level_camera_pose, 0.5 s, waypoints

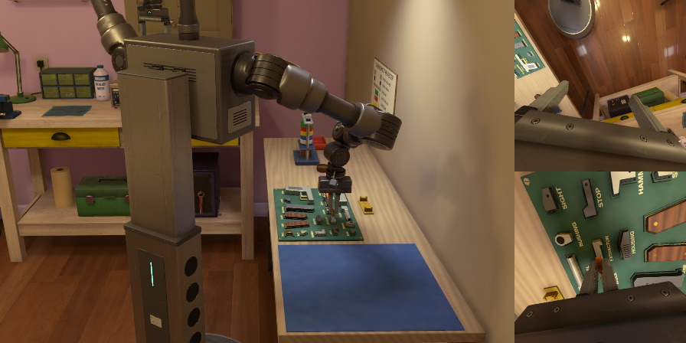R 266 825 1760, -1 100 1, -100 -1 -1, 10. L -387 285 2121, 0 100 0, -84 0 55, 110. Base. Camera 863, 0 36 93, 100 0 0
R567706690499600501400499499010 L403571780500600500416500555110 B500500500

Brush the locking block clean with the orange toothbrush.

R566704695500600500400500498000
